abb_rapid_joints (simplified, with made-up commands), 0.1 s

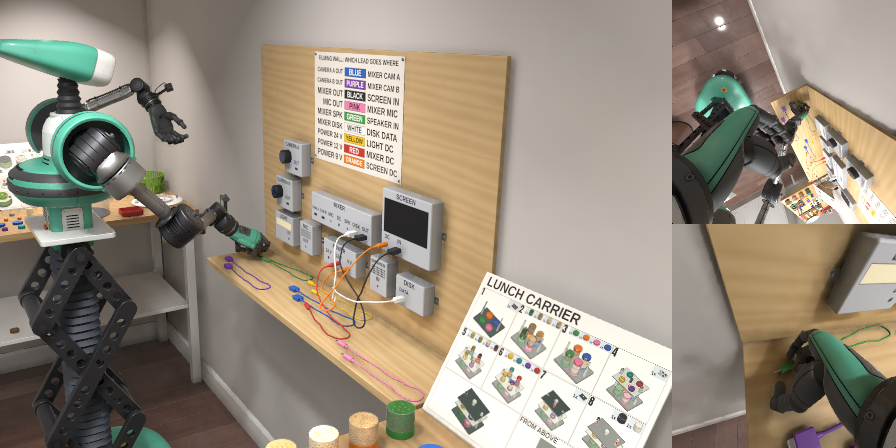R joints 42 8 -68 72 -2 -63 113, 557 58 12, 27 41 -87, 83 -55 0, 25, tips 16 19 107, 16 74 107, 6 44 74, -10 40 66, -21 39 60. L joints -21 84 44 120 117 -75 134, 406 254 408, 35 -91 -21, -10 -25 96, 20, tips 15 -29 124, 21 -64 125, 4 -65 125, -12 -65 122, -28 -67 109. Torso joints 389. Base. Camera -354 -1934 737, 51 82 -28, 85 -53 1
T_ROB_R: MoveAbsJ [41.7,8.0,-68.3,71.8,-2.0,-62.7,113.0], v10, fine, tool0;
T_ROB_R: g_MoveTo 24.7;
T_ROB_R: Set_thumb [16.0,19.2,106.7];
T_ROB_R: Set_index [16.4,74.2,107.5];
T_ROB_R: Set_middle [6.2,43.6,74.4];
T_ROB_R: Set_ring [-9.9,40.1,66.2];
T_ROB_R: Set_little [-21.3,39.2,60.1];
T_ROB_L: MoveAbsJ [-21.3,83.5,43.6,120.0,117.0,-75.1,133.9], v10, fine, tool0;
T_ROB_L: g_MoveTo 20.0;
T_ROB_L: Set_thumb [14.5,-29.2,124.0];
T_ROB_L: Set_index [21.0,-63.9,124.9];
T_ROB_L: Set_middle [4.1,-64.5,125.1];
T_ROB_L: Set_ring [-12.5,-64.6,121.7];
T_ROB_L: Set_little [-27.7,-67.4,109.2];
Set_torso [388.8];
Set_base [0.0,0.0,0.0];

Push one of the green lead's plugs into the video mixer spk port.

T_ROB_R: MoveAbsJ [43.6,10.3,-70.0,72.3,3.1,-59.3,107.8], v100, fine, tool0;
T_ROB_R: g_MoveTo 25.1;
T_ROB_R: Set_thumb [15.7,18.7,106.8];
T_ROB_R: Set_index [15.7,74.8,107.6];
T_ROB_R: Set_middle [6.2,43.8,74.8];
T_ROB_R: Set_ring [-10.0,40.1,66.1];
T_ROB_R: Set_little [-21.0,39.2,60.2];
T_ROB_L: MoveAbsJ [-21.4,83.6,43.6,119.9,117.0,-75.0,133.8], v10, fine, tool0;
T_ROB_L: g_MoveTo 20.3;
T_ROB_L: Set_thumb [14.6,-29.0,124.0];
T_ROB_L: Set_index [21.0,-64.0,124.9];
T_ROB_L: Set_middle [4.1,-64.6,125.1];
T_ROB_L: Set_little [-27.6,-67.2,109.2];
